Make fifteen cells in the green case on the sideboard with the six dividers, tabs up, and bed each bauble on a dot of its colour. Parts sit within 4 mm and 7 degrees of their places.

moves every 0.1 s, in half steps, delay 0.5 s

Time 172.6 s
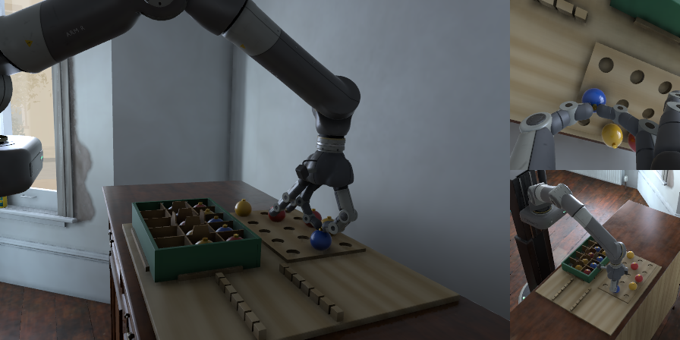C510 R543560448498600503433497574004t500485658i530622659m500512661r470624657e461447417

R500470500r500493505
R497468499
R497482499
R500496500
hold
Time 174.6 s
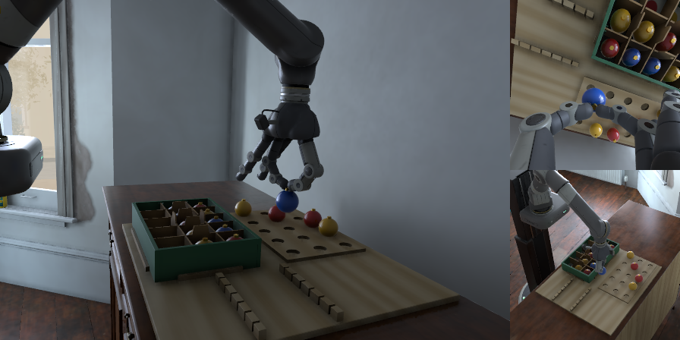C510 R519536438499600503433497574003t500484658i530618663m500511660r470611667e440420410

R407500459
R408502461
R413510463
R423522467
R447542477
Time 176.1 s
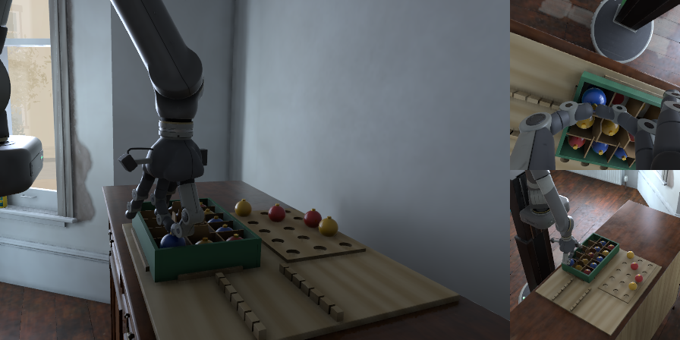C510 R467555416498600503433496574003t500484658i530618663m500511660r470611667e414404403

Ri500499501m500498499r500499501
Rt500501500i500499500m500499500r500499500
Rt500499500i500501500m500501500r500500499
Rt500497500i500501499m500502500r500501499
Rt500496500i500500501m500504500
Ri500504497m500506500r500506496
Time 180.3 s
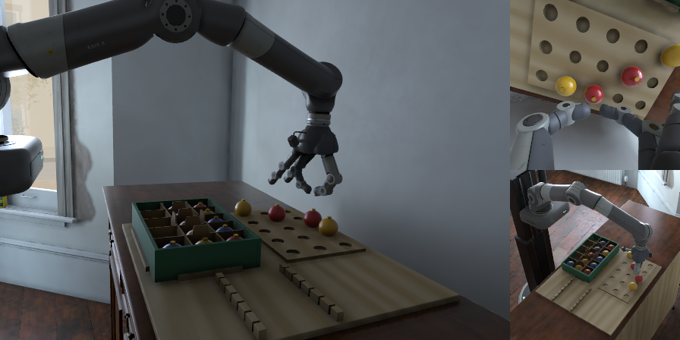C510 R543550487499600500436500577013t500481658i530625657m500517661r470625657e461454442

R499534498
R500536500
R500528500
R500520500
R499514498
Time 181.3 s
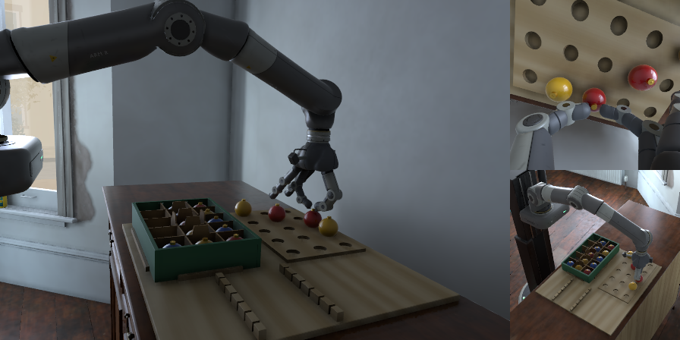C510 R544560488500600500436500577013t500481658i530625657m500517661r470625657e462458442

Rt500504499m500494499
Rt500499499m500499499
Rt500500498i500497502m500497498r500498502
R500500500i500494505r500495504
R500494500t500502499i500493506r500494505
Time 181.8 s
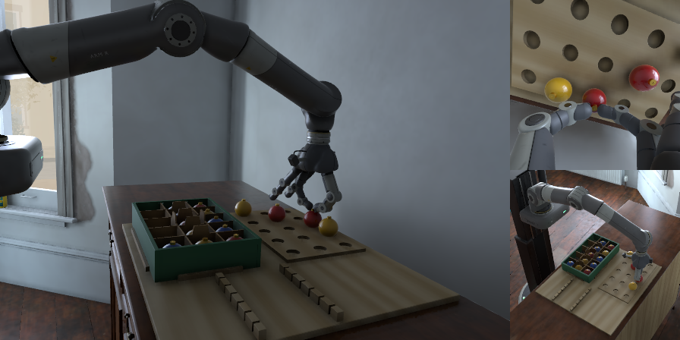C510 R544560488500600500436500577006t500484658i530625657m500513661r470625657e462458442

R500486500i500494505r500495504
R500474500i500492506r500493505
R500468500
R500478500i500495503r500494504
R499492498
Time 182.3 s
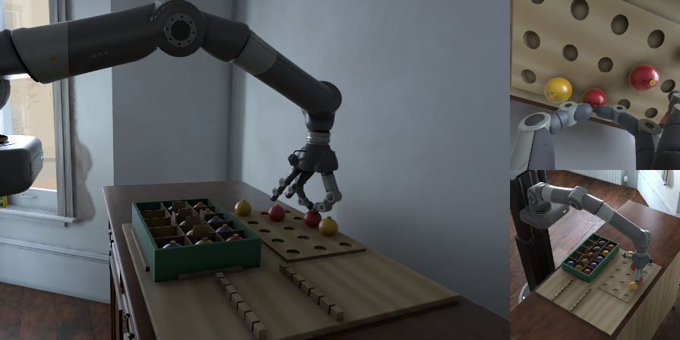C510 R544560488500600500436500577004t500484657i530621660m500511660r470621660e462458442

hold
hold
R498478501r500498501
R495456498
R485438491
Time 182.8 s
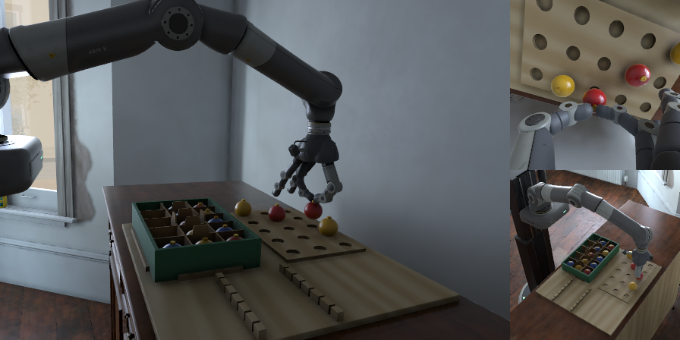C510 R544554488500600500436500577004t500484657i530611667m500511660r470613666e461455442

R473432481
R451440466498498501500
R432458453
R420476445501498502500
R414490441501498502500
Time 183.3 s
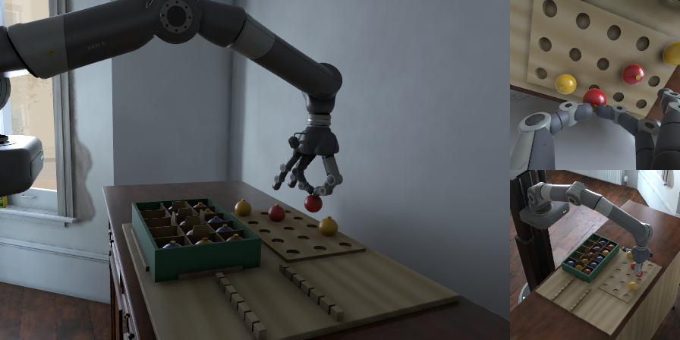C510 R543546487501600500436500577003t500484657i530611667m500511660r470610668e459449440

R413500439499498503500
R412500440499498503500
R412500440499498503500e442446455
R412500440501496502500e440450460
R413500439e436454471
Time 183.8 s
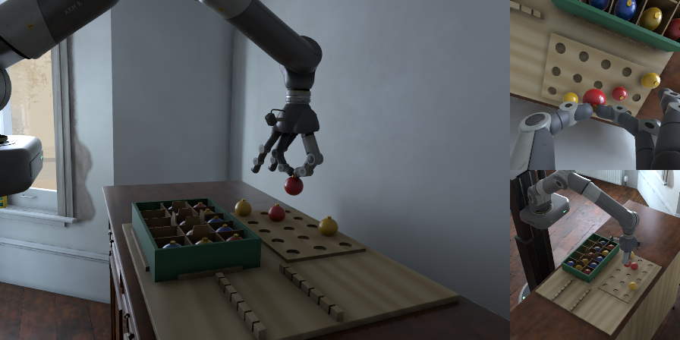C510 R526536475501600500435500576003t500484657i530611667m500511660r470610668e448430431

R412500441499498503500e433458476
R412500441499498503500e432460479
R413500439499498503500
R413500439499498503500
R412500441499498503500
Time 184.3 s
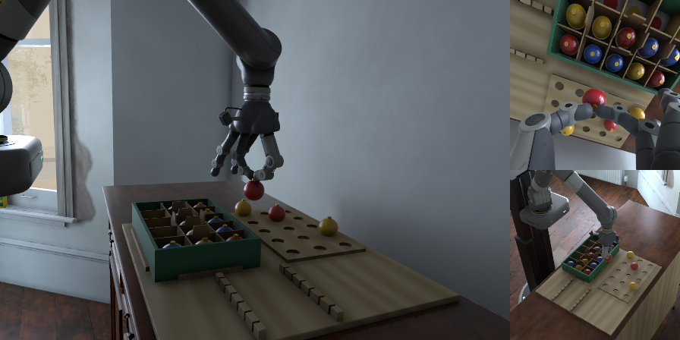C510 R499536457501600501433500574003t500484657i530611667m500511660r470610668e427410418

R415504442501498502500
R420514445501498502500
R441538458
R466558475498498501500
R485566489
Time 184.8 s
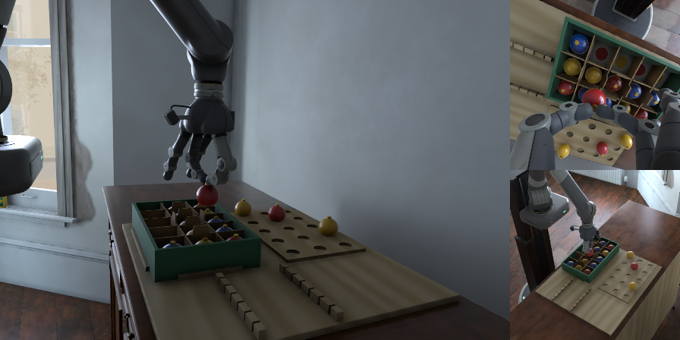C510 R477536442501600500432500573003t500484657i530611667m500511660r470610668e411401414

R495562498
R500550500
R500540500500500500500
R500528500
R500518500
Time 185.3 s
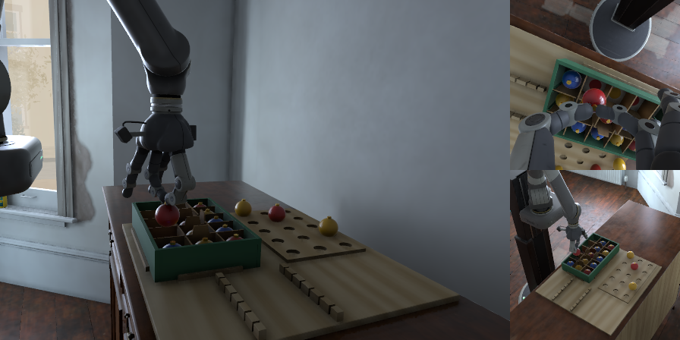C510 R461546430501600500430500571003t500484657i530611667m500511660r470610668e401398413

R498508501
hold
hold
Rm500498500
Rt500501500m500499500
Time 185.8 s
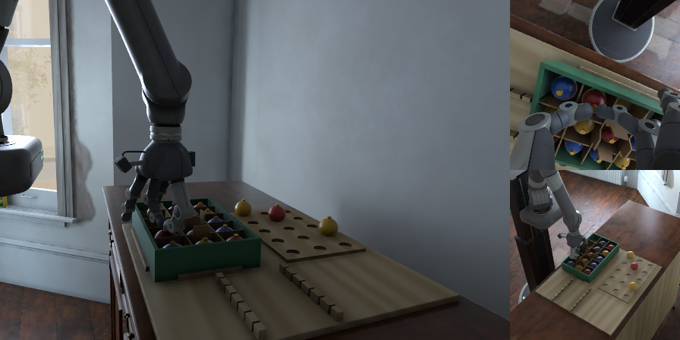C510 R461558430500600500430500571003t500484657i530611667m500511660r470610668e415403412

Rt500499500m500501500
Rt500497500m500502499
Rt500496500m500504500
Rt500497500i500507496m500505500r500507495
Ri500510493r500510493
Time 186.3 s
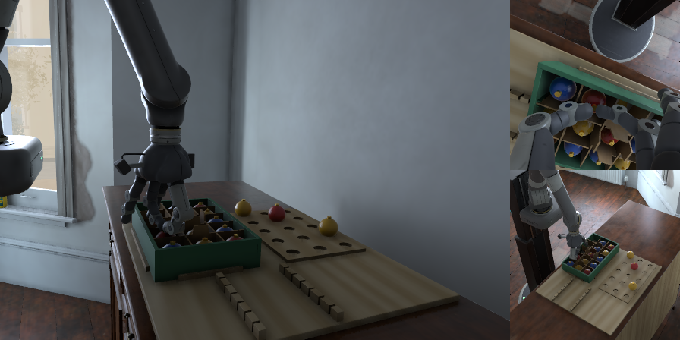C510 R460558430500600500430500571003t500484657i530611667m500511660r470610668e415403412

Ri500510492r500511492
Ri500506495
R502496499i500505496r500505496
R502492499r500504497
R500480500i500504497
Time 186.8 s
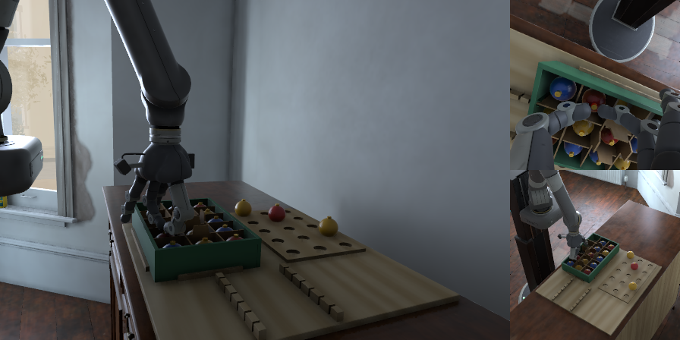C510 R460558430500600500430500571011t500481658i530618663m500516660r470615664e415403412

R500468500
R509456507
R525452513
R553464523
R578480535
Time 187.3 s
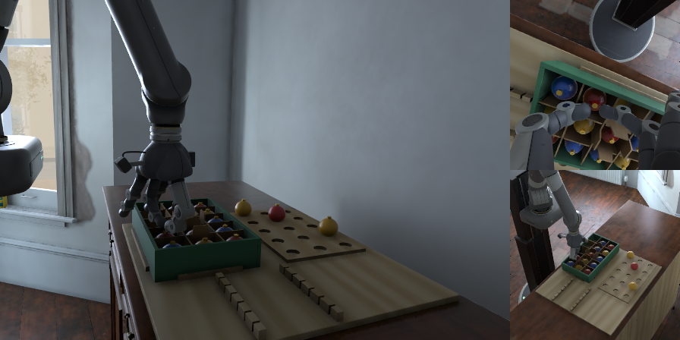C510 R461556430500600500430500572012t500481657i530623659m500517660r470625657e413402412

R591494540
R593500541
R591500542
R590498543
R591500542
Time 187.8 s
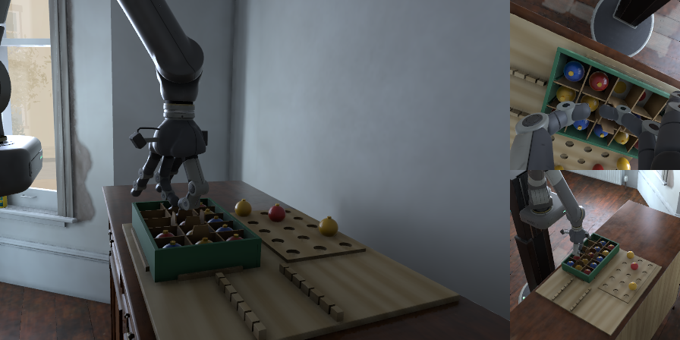C510 R469546434501600500430500571012t500481657i530624658m500517660r470625657e408400412

R591500542
R591500542
R591500542
R591500542
R591500542
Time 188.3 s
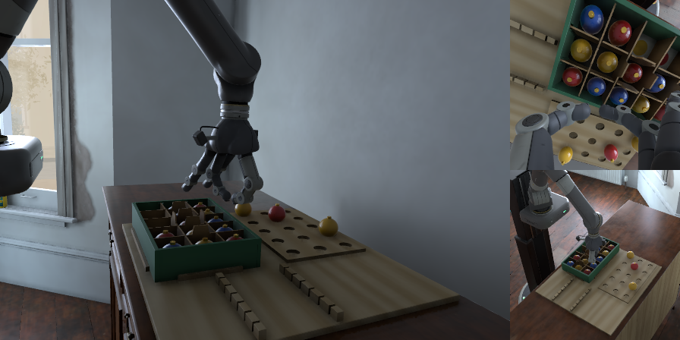C510 R495546446499600500430500571012t500481657i530624658m500517660r470625657e427410414

R591500542
R591500542
R586502540
R581506538
R570512531
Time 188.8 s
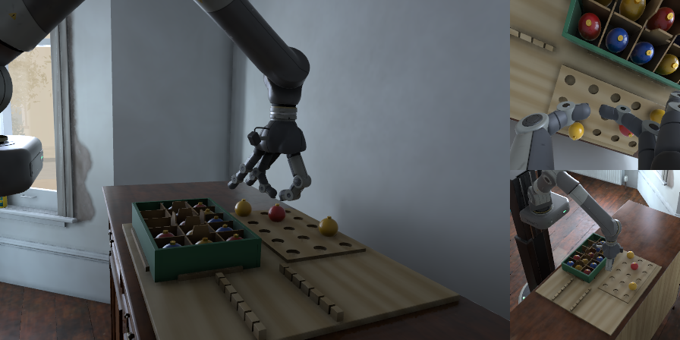C510 R521546458499600500430500571012t500481657i530624658m500517660r470625657e444423419

R554518525
R534520514
R516520506
R505512502
R503504501
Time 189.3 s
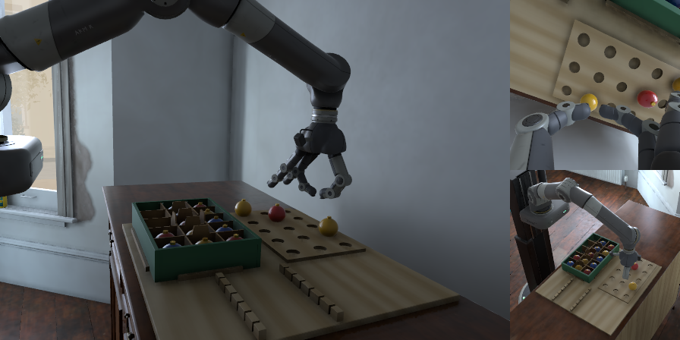C510 R546547469499600500430499572012t500481657i530624658m500517660r470625657e460448432

hold
hold
R500516500
R500532500
R502536499
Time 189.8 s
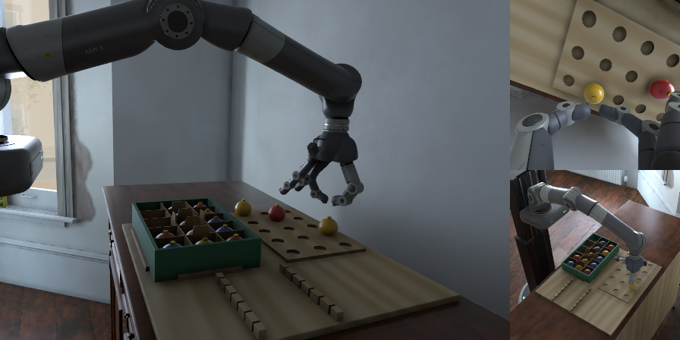C510 R551551472500600500430500571012t500481657i530624658m500517660r470625657e463456435

R502530499
R500520500
R498512501
R498506501
R500502500
hold
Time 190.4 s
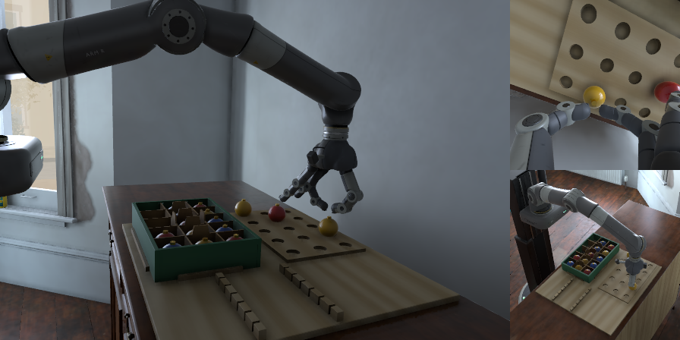C510 R551557472500600500430500571012t500481657i530624658m500517660r470625657e464459435

Rt500505500m500495500
hold
hold
Rt500504500m500495500
Rt500499500m500499500
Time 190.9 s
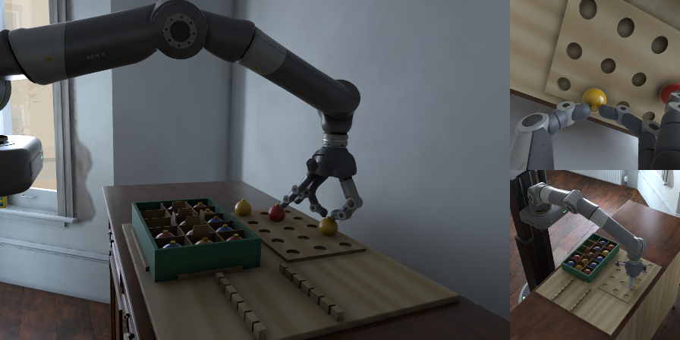C510 R551560472500600500430500571012t500481657i530624658m500517660r470625657e465460435

Rt500500499i500499500m500498498r500498501
R500498500i500497502m500498498r500496504
R500492500t500502499i500496503m500497499r500494505
R500480500i500499501r500492506
R500468500i500501499
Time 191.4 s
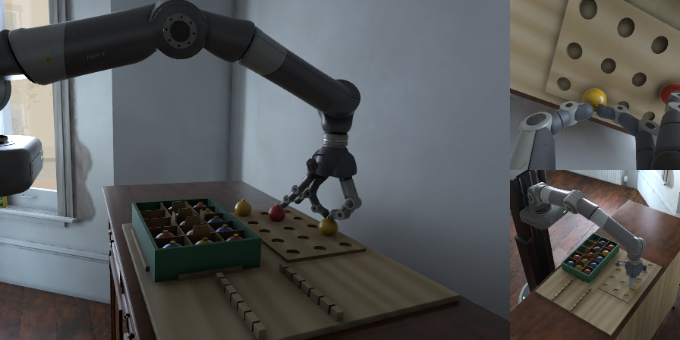C510 R551560472500600500430500571003t500485658i530624658m500512660r470625657e465460435

R500470500r500494505
Ri500501499r500495503
Rr500496503
hold
hold
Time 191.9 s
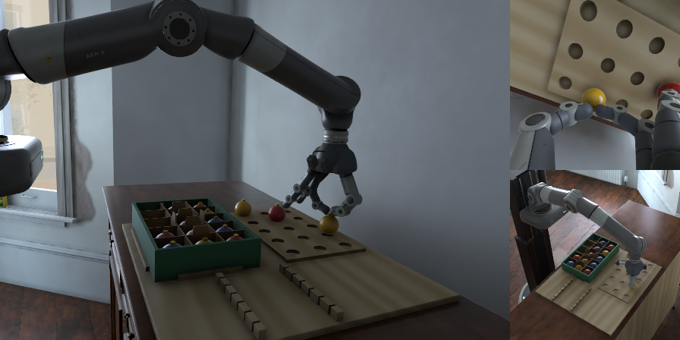C510 R551557472500600500430500571003t500484658i530615665m500511660r470617663e464459435

R497478499
R495454498
R483436496
R468432492
R443442483
